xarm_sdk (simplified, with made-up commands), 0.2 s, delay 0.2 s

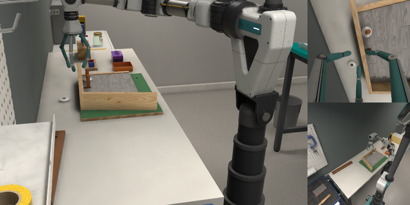R 527 -572 124, 0 1 -100, -62 78 1, 56, tips 0 -34 200, 30 17 200, -29 17 200. Base. Camera 783 961 614, -35 -85 -40, -93 37 1
arm.set_servo_cartesian([526.9, -571.8, 124.0, 179.6, 0.5, -141.6])
arm.set_gripper_position(270)
arm.move_thumb(0.0, -34.1, 199.8)
arm.move_index(29.9, 17.0, 199.7)
arm.move_middle(-29.4, 17.3, 199.7)
base.move(0.0, 0.0, 0.0)

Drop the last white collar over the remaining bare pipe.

arm.set_servo_cartesian([593.2, -504.1, 79.1, 179.9, 0.2, -122.5])
arm.set_gripper_position(278)
arm.move_thumb(0.0, -34.4, 199.8)
arm.move_index(30.3, 17.4, 199.7)
arm.move_middle(-31.0, 18.1, 199.5)
base.move(0.1, 0.0, 0.0)
